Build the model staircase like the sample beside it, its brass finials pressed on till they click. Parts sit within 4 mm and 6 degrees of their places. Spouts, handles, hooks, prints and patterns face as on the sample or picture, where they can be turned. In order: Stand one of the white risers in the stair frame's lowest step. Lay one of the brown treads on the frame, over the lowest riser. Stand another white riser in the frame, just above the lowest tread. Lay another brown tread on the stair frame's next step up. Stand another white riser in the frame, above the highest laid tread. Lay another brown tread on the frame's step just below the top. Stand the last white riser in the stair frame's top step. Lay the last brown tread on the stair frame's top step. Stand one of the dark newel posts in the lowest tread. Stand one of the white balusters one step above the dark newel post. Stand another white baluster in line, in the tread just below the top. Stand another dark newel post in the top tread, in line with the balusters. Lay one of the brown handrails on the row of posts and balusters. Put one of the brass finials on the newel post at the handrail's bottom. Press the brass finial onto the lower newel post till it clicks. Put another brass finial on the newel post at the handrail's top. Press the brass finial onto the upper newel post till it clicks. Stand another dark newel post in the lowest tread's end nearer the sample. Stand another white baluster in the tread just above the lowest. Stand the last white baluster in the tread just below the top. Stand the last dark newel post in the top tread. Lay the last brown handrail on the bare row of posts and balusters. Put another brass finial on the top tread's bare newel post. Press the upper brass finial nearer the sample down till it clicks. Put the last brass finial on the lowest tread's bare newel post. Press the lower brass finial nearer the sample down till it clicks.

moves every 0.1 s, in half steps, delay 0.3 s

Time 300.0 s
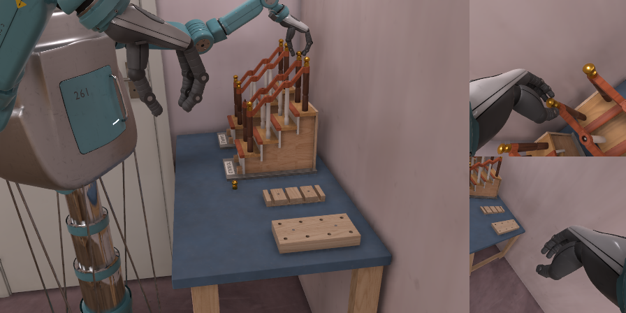C525 R479539386505600505591493541026t515527624i524567626m507567626e407536395 L559569630503600505401503490024t515473624i524434625m506433625e468551616

Lt500496500i500505500m500505500
Li500506500m500505500
Lt500497500i500506500m500505500
Lt499497500i499506500m500505500
Lt499497500i499506500m500505500
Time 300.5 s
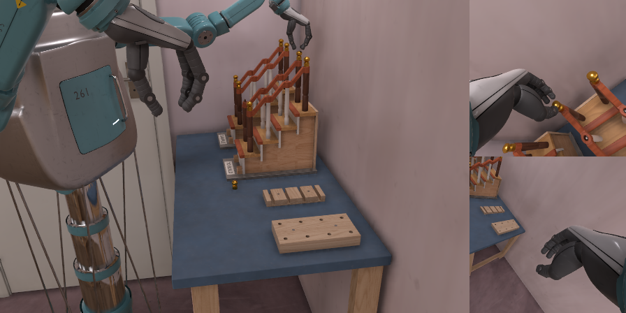C525 R479539386505600505591493541026t515527624i524567626m507567626e407536395 L558564630500600500400500490014t516468624i524439626m506439625e471545614

Lt500496500i500506500m500505500
Lm500505500
Lt500496500
Lt500496500
hold
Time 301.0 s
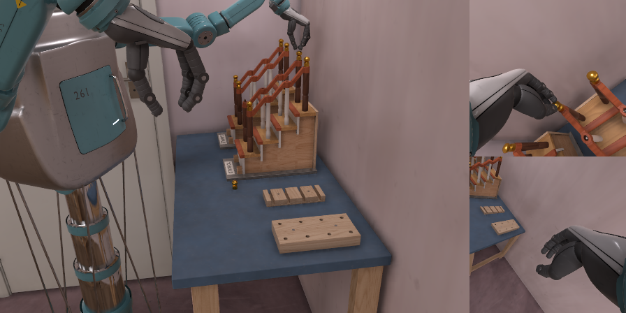C525 R479539386505600505591493541026t515527624i524567626m507567626e407536395 L559564630500600500400501490001t515464624i524448626m506447626e471545614

Lt500496500
Lt500497499i499502499m500502499
Lt501493498i498504498m500504498
L502504501t500495498i499503498
L503510503t500497499i500501499m500502499
L503518500499500502500
